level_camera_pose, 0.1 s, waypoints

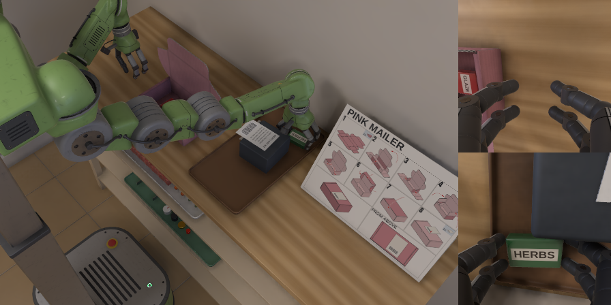R 221 1225 989, 11 99 5, -81 6 58, 69, tips 18 -43 147, 18 43 147, -18 43 146, -18 -43 147. L -328 1159 1234, 12 98 -12, -68 17 71, 38, tips 18 27 147, 18 -27 146, -18 -27 146, -18 27 147. Base. Camera 2110, 0 80 60, 100 0 0
R555806497511599505419506558069t500500500i500500500m500500500r500500500 L418790559512598488432517571038t500500500i500500500m500500500r500500500 B500500500

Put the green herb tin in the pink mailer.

R555806497511599506418506557051t500509499i500487499m500487499r500513499 Lt500499500i500501499m500501500r500499500
